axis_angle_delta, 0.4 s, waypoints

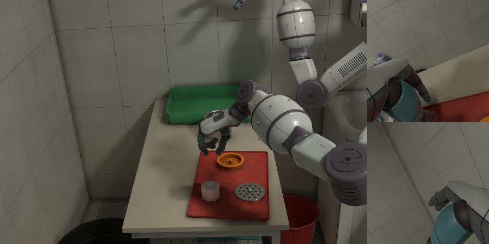R 703 -337 536, 74 53 -42, 66 -70 28, 119, tips 21 -14 152, 30 130 154, 6 130 155. L 706 159 136, 10 -10 -99, -96 -29 -7, 9, tips 21 -37 153, 23 -80 155, 9 -54 93. Camera 479 1486 947, 21 -86 -46, -98 -20 -7

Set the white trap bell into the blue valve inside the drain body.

right position: 0.0 0.0 0.0; rotation: -0.67 0.58 -0.46 0.1; thumb: 0.0 0.0 0.0
left position: -0.9 10.1 -1.9; rotation: -0.22 0.43 0.88 6.4; gripper: 0.9; thumb: 0.0 0.0 0.0; index: -0.1 0.0 0.0; middle: 0.0 0.0 0.0
